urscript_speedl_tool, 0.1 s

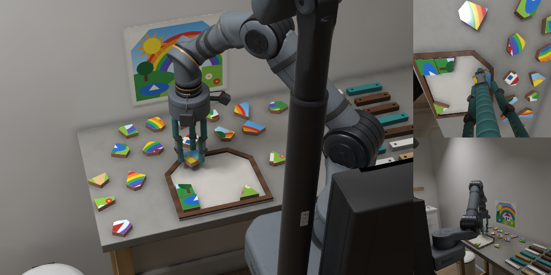R -63 1116 1265, 0 100 0, -82 0 57, 44. Base. Camera 1947, -1 64 77, 100 2 0

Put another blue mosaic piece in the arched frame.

speedl(in_tool([-0.010, -0.002, 0.012, 0.00, 0.00, -0.09]), a=5)
rq_move(185)
set_base([0.000, 0.000, 0.00])
